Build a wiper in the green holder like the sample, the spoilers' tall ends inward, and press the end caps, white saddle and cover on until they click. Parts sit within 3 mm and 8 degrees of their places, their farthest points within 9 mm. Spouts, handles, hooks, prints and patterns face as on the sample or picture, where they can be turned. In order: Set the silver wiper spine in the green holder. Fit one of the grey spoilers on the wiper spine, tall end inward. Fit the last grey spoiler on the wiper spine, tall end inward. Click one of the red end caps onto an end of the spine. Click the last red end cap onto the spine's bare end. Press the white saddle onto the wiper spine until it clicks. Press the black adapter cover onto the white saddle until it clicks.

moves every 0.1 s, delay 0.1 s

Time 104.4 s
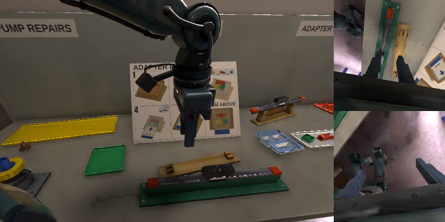C530 R596534254500600499591500459110e605492181 L510554314501600500489500599033e444476290 E524529

L486495502e483507506
hold
hold
hold
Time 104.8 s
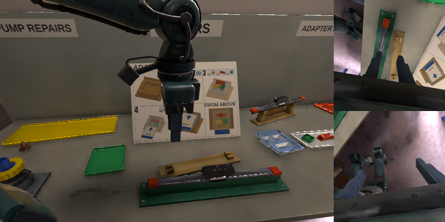C530 R596535254500600499591500459110e605492181 L505552315500600500489500599033e434480293 E524529

hold
hold
hold
hold
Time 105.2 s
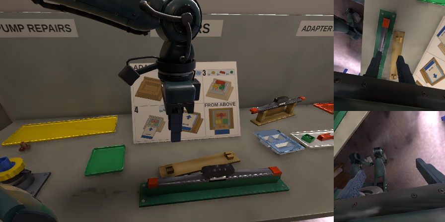C530 R596535254500600499591500459110e605492181 L505552315500600500489500599033e435479293 E524529

hold
hold
hold
hold
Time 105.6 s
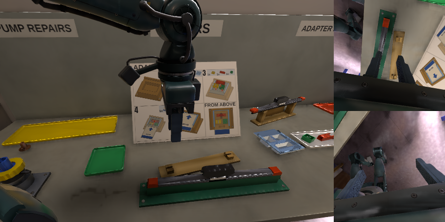C530 R596535254500600499591500459110e605492181 L505552315500600500489500599033e435479293 E524529

done
